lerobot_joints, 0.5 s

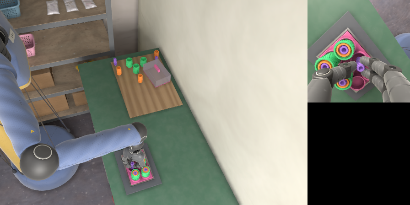R joints 93 82 -119 100 -66 -1 -26, 541 -688 940, -4 5 -100, -68 73 6, 6, tips 0 -15 176, 15 12 178, -15 16 178. Torso joints 892. Camera 334 -1280 2363, 26 53 -81, 92 -38 5
{"j1.pos": 93.3, "j2.pos": 82.5, "j3.pos": -118.7, "j4.pos": 100.4, "j5.pos": -66.2, "j6.pos": -1.2, "j7.pos": -26.0, "grip.pos": 4, "thumb_x.pos": 0.0, "thumb_y.pos": -15.1, "thumb_z.pos": 176.1, "index_x.pos": 15.2, "index_y.pos": 11.5, "index_z.pos": 178.1, "middle_x.pos": -15.2, "middle_y.pos": 15.9, "middle_z.pos": 178.1, "t1.pos": 891.8}

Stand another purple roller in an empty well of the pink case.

{"j1.pos": 92.9, "j2.pos": 82.3, "j3.pos": -118.8, "j4.pos": 100.1, "j5.pos": -65.7, "j6.pos": -1.2, "j7.pos": -25.6, "grip.pos": 8, "thumb_x.pos": 0.0, "thumb_y.pos": -18.1, "thumb_z.pos": 176.1, "index_x.pos": 15.2, "index_y.pos": 14.5, "index_z.pos": 178.1, "middle_x.pos": -15.2, "middle_y.pos": 18.9, "middle_z.pos": 178.1, "t1.pos": 891.8}
